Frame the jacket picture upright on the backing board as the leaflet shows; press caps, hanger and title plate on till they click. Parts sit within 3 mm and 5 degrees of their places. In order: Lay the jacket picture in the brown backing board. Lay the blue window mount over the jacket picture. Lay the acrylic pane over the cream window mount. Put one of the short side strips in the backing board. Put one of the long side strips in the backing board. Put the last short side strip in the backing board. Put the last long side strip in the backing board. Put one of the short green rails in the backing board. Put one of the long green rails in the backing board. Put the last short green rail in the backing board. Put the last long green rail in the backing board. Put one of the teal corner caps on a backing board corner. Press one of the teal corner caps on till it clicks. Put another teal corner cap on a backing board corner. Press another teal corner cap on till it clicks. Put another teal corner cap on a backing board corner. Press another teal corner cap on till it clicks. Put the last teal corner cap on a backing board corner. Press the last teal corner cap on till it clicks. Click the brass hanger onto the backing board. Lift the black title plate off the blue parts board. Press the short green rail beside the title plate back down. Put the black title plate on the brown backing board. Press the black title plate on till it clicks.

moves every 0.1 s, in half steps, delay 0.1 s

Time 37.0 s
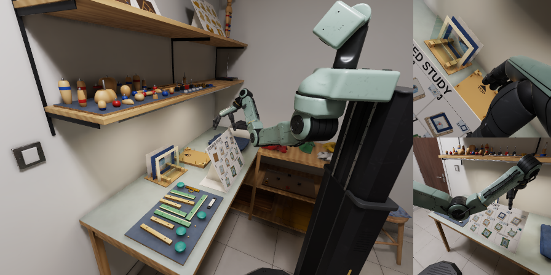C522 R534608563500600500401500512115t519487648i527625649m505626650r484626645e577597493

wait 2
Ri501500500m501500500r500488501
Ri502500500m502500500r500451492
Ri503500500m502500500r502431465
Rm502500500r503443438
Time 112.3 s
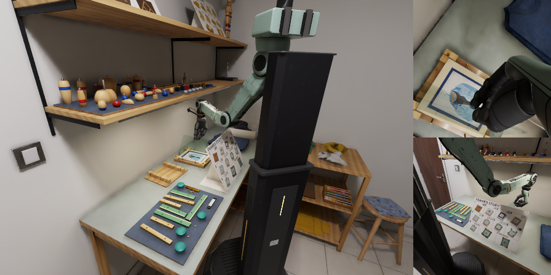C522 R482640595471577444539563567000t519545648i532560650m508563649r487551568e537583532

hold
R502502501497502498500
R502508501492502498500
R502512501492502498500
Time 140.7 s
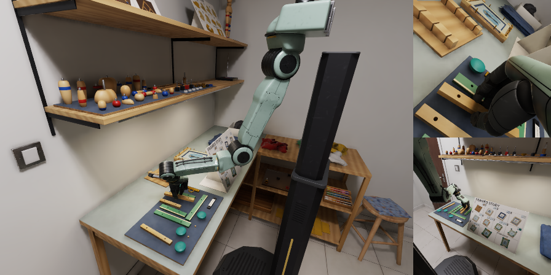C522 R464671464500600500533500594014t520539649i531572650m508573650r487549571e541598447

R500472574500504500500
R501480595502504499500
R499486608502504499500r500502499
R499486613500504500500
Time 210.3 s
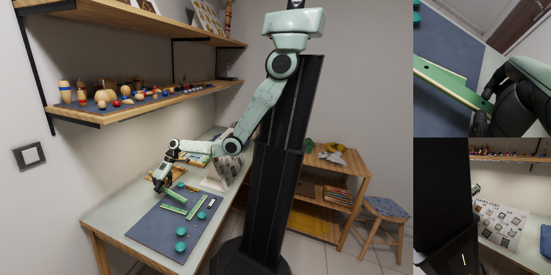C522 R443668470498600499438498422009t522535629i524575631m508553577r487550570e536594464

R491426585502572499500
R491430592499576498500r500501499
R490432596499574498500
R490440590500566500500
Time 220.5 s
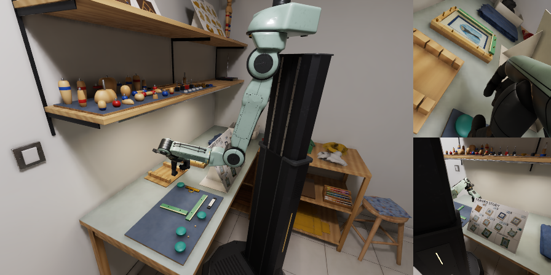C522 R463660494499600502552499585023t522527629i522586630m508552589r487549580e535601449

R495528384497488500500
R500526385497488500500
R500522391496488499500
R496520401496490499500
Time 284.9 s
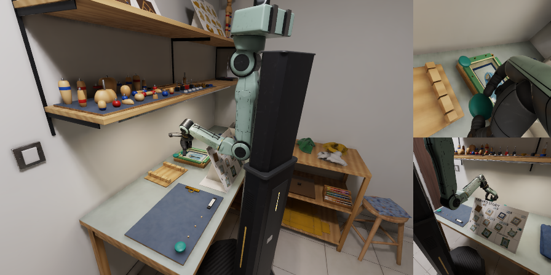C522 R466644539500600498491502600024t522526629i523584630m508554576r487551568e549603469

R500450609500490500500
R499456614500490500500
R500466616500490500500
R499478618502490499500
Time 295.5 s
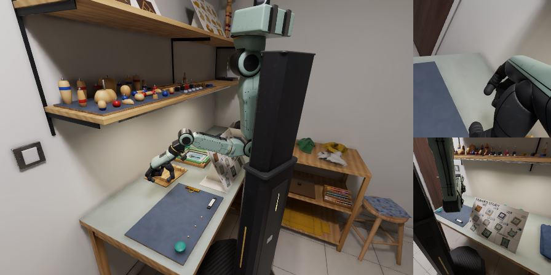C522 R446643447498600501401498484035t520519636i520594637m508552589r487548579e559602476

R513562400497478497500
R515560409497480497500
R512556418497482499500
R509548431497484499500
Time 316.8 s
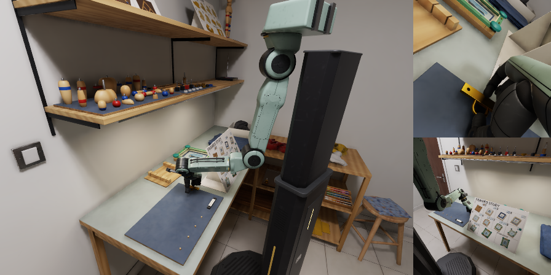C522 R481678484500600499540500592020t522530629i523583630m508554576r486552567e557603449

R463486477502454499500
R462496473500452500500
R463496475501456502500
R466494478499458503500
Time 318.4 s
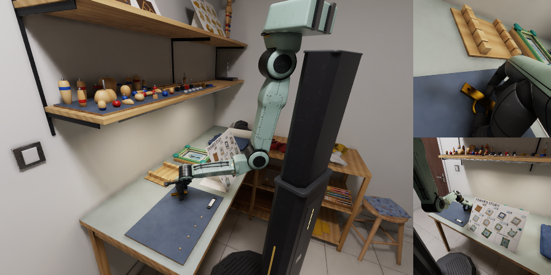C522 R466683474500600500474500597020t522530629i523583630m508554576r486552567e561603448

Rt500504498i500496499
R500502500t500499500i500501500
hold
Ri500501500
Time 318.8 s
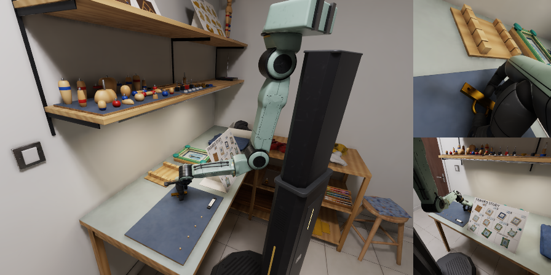C522 R466683474500600500474500597020t522530629i523584630m508554576r486552567e561603448

Rt500498500i500501500
Rt500496500i500503500
Rt500494501i499506501m500499504r500498503
Rt500495500i499504500m500498508r500499506
Rm500498509r500499506
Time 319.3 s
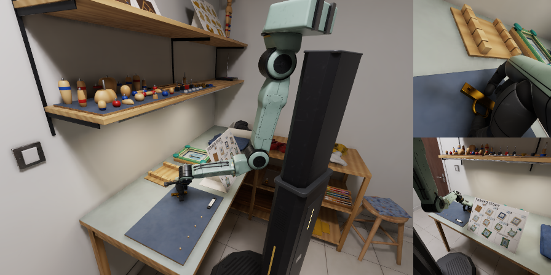C522 R466683474500600500474500597027t522524630i522589630m508554578r486551569e561603448

Ri500501500m500499508r501499507
Rm500500505r501499505
R500498500m500501503r500498505
R500488500m500500502r500499503
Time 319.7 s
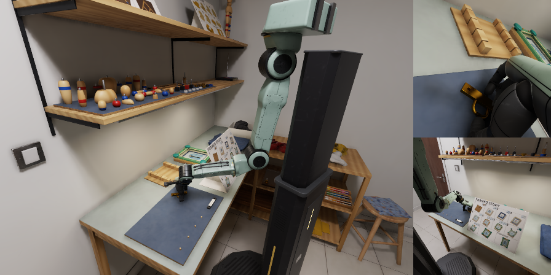C522 R466683474500600500474500597029t522523629i522590630m508552588r487550577e561603448

R500474500500498500500
R496460500500490500500
R490454502500480500500
R480458504500464500500
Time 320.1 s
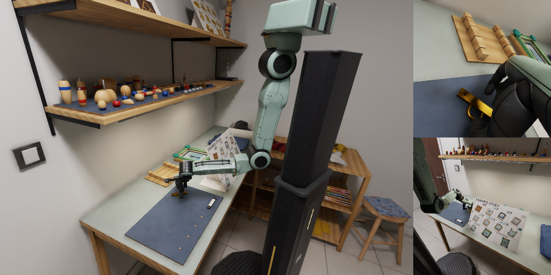C522 R465676474500600500469500595029t522523629i522590630m508552589r487549579e563603448

R474468505500450500500
R472478506500446500500
R472484506500446500500
R474486505500446500500
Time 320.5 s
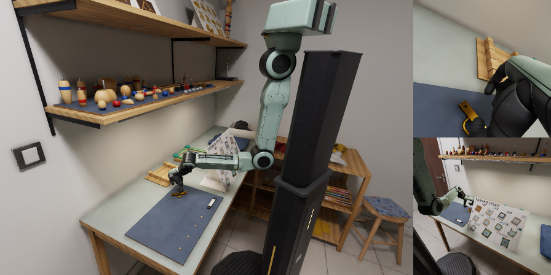C522 R459670475501600500437500577029t522523629i522590630m508552589r487549579e567603448

R477488503499448503500
R481490502499452503500
R482490504498454501500
R482490504498452501500
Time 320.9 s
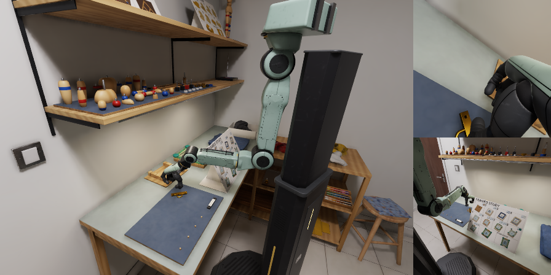C522 R454667475501600500412500547029t522523629i522590630m508552589r487549579e567603448

R484492503500452500500
R483490501500452500500
R485490500498450501500
R486490502497448499500
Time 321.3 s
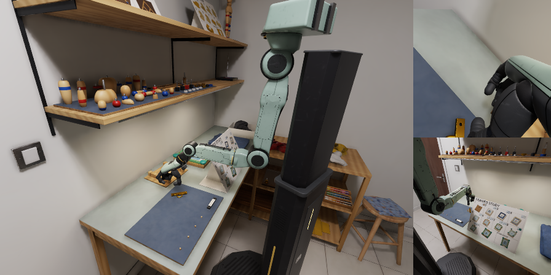C522 R451665475501600500401501512029t522523629i522590630m508552589r487549579e563603449

R486490502499448498500
R485492500499444498500
R484492498499438498500
R487492499499432498500
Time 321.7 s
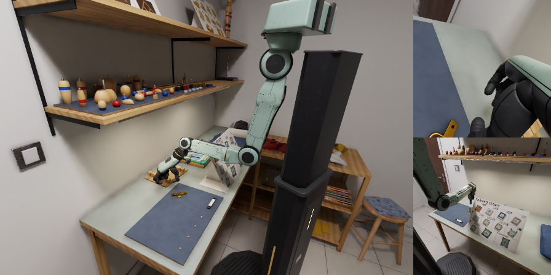C522 R447663475501600500405501470029t522523629i522590630m508552589r487549579e554602454

R492496497499428498500
R498500496499426498500
R505502496500424496500
R513508494500426496500
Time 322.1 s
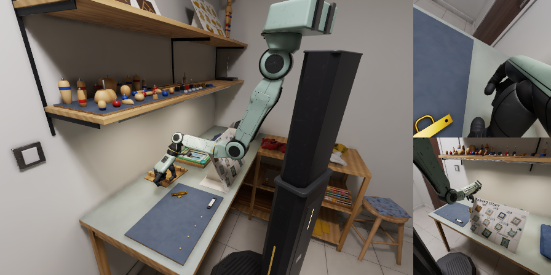C522 R446662475501600502435502424029t522523629i522590630m508552589r487549579e540598462

R524518494499430498500
R535524495497434499500
R540526495499440498500
R542530497499450498500
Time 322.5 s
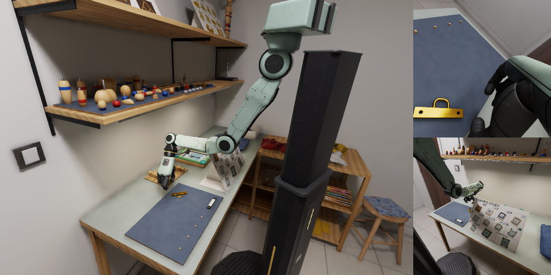C522 R452666474500600502482501402029t522523629i522590630m508552589r487549579e529593467

R542530497499456498500
R539526498499462498500
R532524499499470498500
R528520499499476498500
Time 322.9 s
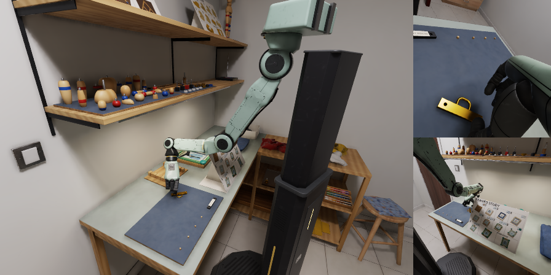C522 R460673473500600501515501401029t522523629i522590630m508552589r487549579e526592468

R522514499499482498500
R513508501500490500500
R504504500500496500500
hold
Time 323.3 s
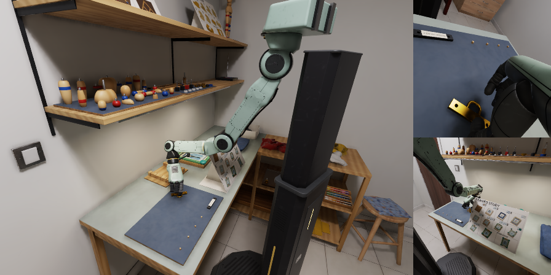C522 R464675473500600500526500403029t522523629i522590630m508552589r487549579e526592467

hold
R500502500
R499514498
R500526496
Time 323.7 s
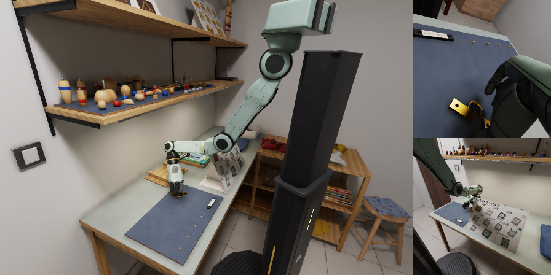C522 R464676473500600500526500403029t522523629i522590630m508552589r487549579e525592468

R501528497
R500524500
R498516501
R500510500
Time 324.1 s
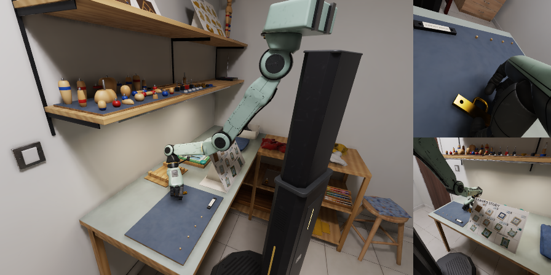C522 R464682473500600500526500403029t522523629i522590630m508552589r487549579e523590468

hold
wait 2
Rt500501500i500498500
R500502500t500504500i500495500
R500504500
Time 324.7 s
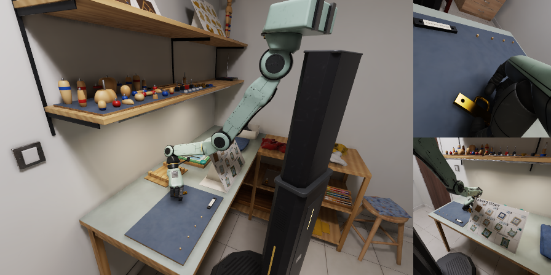C522 R464683473500600500526500403029t522523629i522590630m508552589r487549579e522590469

Rt500504499i500495500
R501500502t500499500i501495501
hold
R500500500i501495500
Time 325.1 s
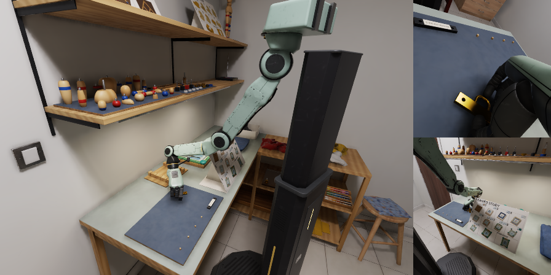C522 R464683473500600500526500403022t522527629i523583630m508552589r487549579e522590469

Rt500502499i500498499
Rt500504499i500497499m500500498r500500498
Rm500500497r500500497
Rt500504499i500497499m500500497
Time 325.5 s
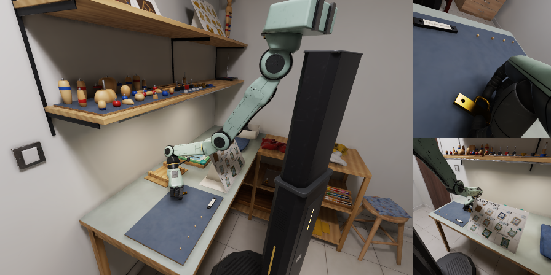C522 R464683473500600500526500403020t522527628i523580630m508552589r487549579e522590469

Ri500496499m500500498r500500498
Rt500504499i501495498m500500498r500500498
Ri501494498m500500498
Rt500504498i501493497m500500498r500501498
hold
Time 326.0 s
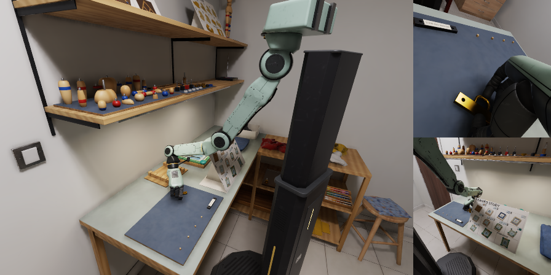C522 R464683473500600500526500403019t522529629i523581631m508552584r487549575e522590469

Rt500505498i501492497m500501498r500501498
hold
Rt500506498i502491497m500500498
R500498500t500507497i502490496r500500499
R500490500
R500478500t500508497i501489496m500500498r500500498
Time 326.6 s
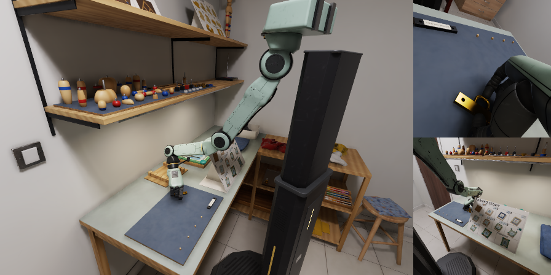C522 R464683473500600500526500403019t522529629i523581631m508553581r487550573e522590469

R499464503t500509497i502488495
R494454507500504500500
R478452521502514499500
R464454533501522497500t500511496i502487494m500501498r500501499
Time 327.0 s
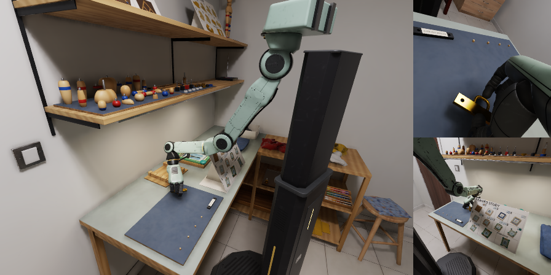C522 R463675473500600500525500403019t522529629i523581631m508553580r487550571e525592468

R454456549499532498500t500513495i502485493
R450460560500538500500
R453462561500538500500t501514495i503483493m500500499r500500498
R461464555500534500500t501515494m500500499
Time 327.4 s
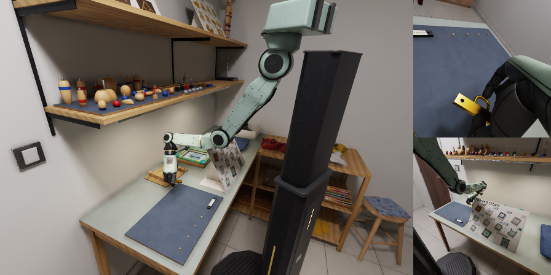C522 R454666483501600501502501400019t522529630i523581631m508554578r487551570e521588474

R468470547501530502500
R473476538501524502500
R480482529501518502500
R485486520501512502500
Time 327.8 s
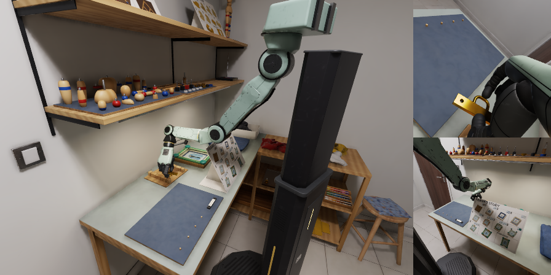C522 R446659494501600500479500402019t522529630i524581632m508554577r487551568e518584480

R493492510500506500500
R499498503500502500500
Ri502483492m500501499r500501499
hold
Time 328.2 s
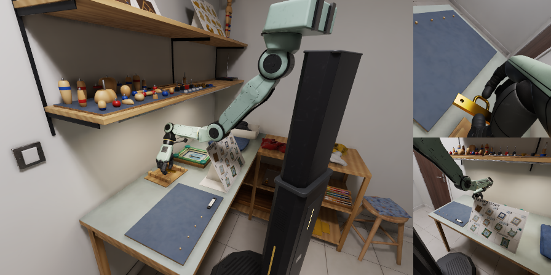C522 R444658497501600500473500404019t522529630i524581632m508554577r487551568e518583481

B501500500
B508500497
B520500492
B533500487
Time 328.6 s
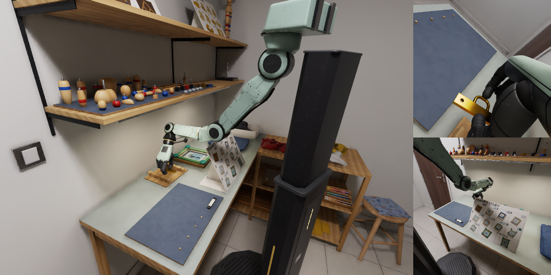C522 R444657498500600500473501404020t523529630i523581632m508555576r487552567e517584482

B543499483
B548499480
B549499481
B545499483
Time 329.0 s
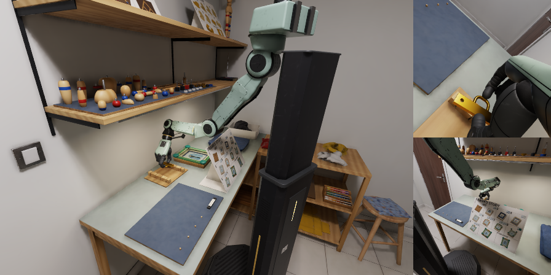C522 R436658519501600500468500405020t523529630i523581632m508555576r487552567e509584499

B536500485
B525500491
R503496496 B511500495
hold
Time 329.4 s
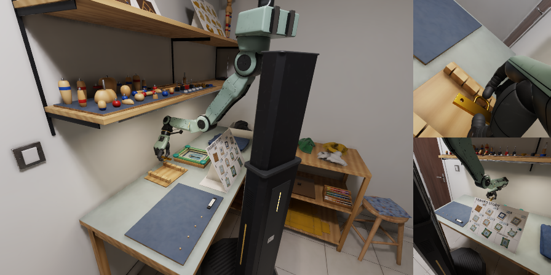C522 R430658538501600500464500407020t523529630i523581632m508555576r487552567e502584515

hold
hold
hold
hold
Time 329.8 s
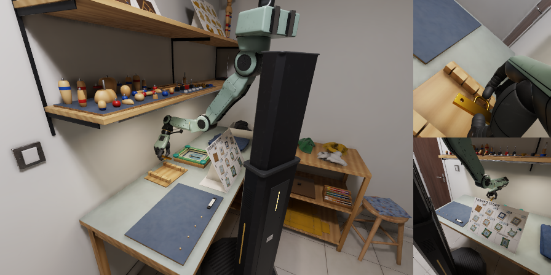C522 R431657538500600500464500407020t523529630i523581632m508555576r487552567e502584516

R502502512500508500500
R510500522500516500500
R515500535500526500500
R516502548500534500500
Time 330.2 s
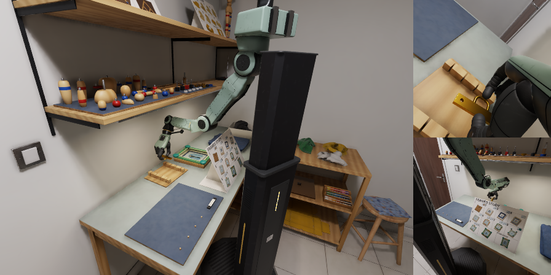C522 R431658541501600500458500409020t523529630i523581632m508555576r487552567e503584516

R521504564500542500500t499515494i503483491
R527506575500550500500
R532506583503558501500
R537506592503564501500
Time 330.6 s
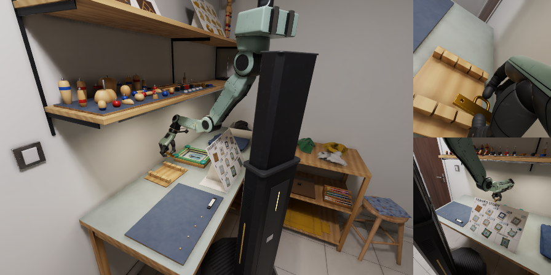C522 R436659555501600499431500427020t522529630i523581632m508555576r487552567e510586519

R544510597502568499500
R545512599502568499500
R540510594503568501500
R535506586503564501500
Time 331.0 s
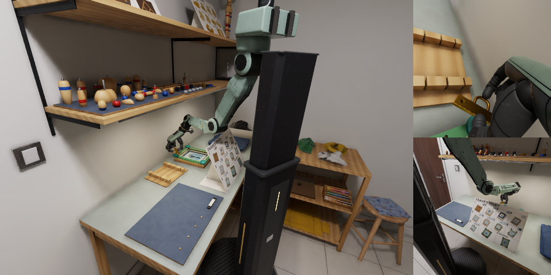C522 R445661576501600499405501470020t522529630i523581632m508555576r487552567e519589521

R528502576503558501500
R516498567503552501500
R508502558504546500500
R503506549504540500500
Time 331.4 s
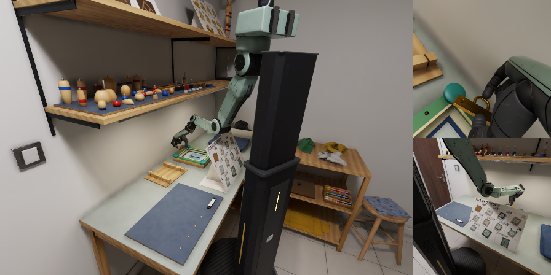C522 R450662593500600498401500515020t521529630i523581632m508555576r487552567e523590521

R500514537502532499500
R499520526502522499500
R499522514503512501500
R499518505
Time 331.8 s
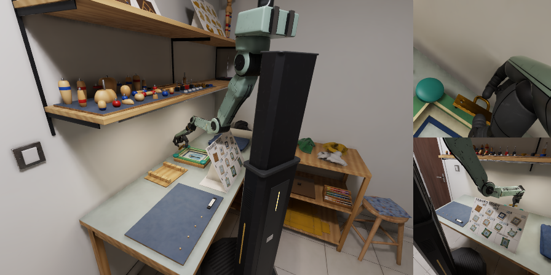C522 R451665602500600499408501539020t521529630i523581632m508555576r487552567e522589523

R500510500502502499500
hold
hold
hold
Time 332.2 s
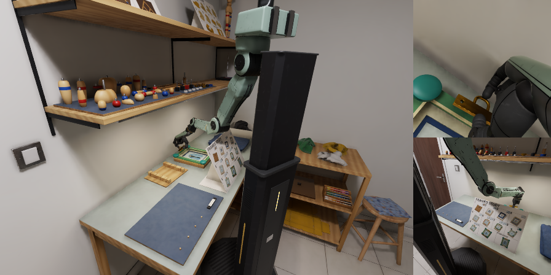C522 R451668603500600500409500542020t521529630i523581632m508555576r487552567e522589523

hold
R498502501498500501500
R498506501497500502500
R498508501495500503500
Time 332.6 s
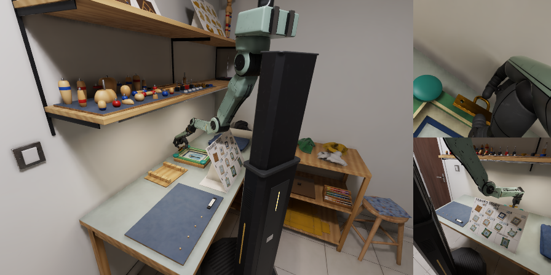C522 R451668603500600499409500541020t521529630i523581632m508555576r487552567e522589523

R498510501492502502500
R497510502492502502500
R498508501493502504500
R498506501
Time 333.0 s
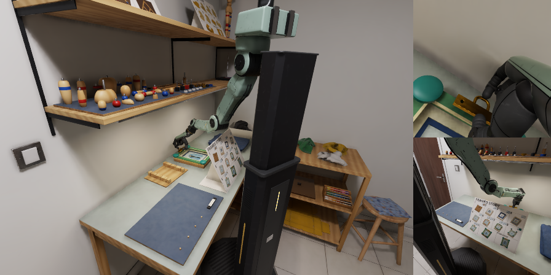C522 R450671603498600493409501542020t521529630i523581632m508555576r487552567e521586527

R500504500
R502504499
R502504499
R500506500
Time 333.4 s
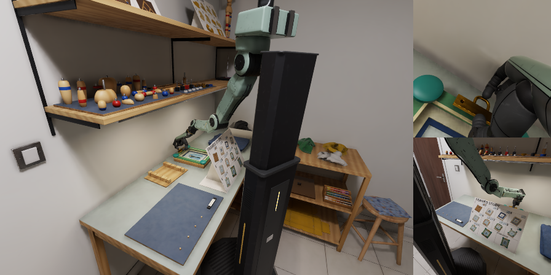C522 R450672603497600493410500543020t521529630i523581632m508555576r487552567e520585528

R500506500
hold
hold
hold
R500504500t501517493i504481490
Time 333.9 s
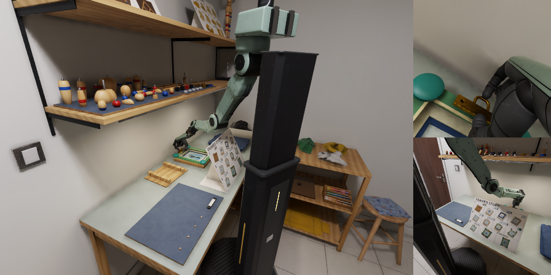C522 R450673603497600493410500543020t521529630i523581632m508555576r487552567e520585528

R500510500497500499500t501518492i504480489
R500514500i504479489
R500522500
R500526500i504480490
